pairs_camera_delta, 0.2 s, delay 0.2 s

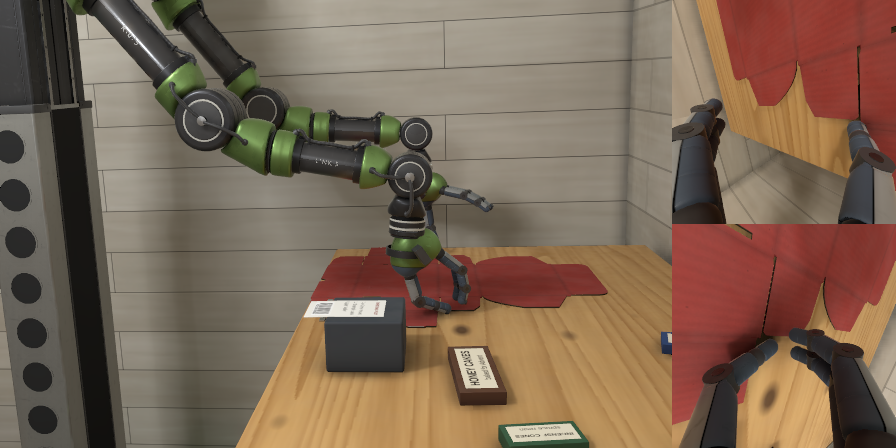R 199 132 1275, 59 75 30, 77 -63 8, 12, tips 0 -15 145, 12 14 146, -12 14 146. L 282 7 1648, 65 74 -18, -60 65 46, 126, tips 0 81 143, 12 -74 147, -12 -74 147. Base. Camera 1187, -4 -98 -19

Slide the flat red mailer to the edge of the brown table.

R: position x=-1 y=+1 z=+1 rotation rx=-0.1 ry=+0.0 rz=-0.1 grip=+4 thumb thumb_x=+0 thumb_y=-3 thumb_z=+1 index index_x=+0 index_y=+0 index_z=+0 middle middle_x=+0 middle_y=+0 middle_z=+0 | L: position x=+0 y=+4 z=+0 rotation rx=-0.6 ry=+0.4 rz=-1.2 thumb thumb_x=+0 thumb_y=-5 thumb_z=+2
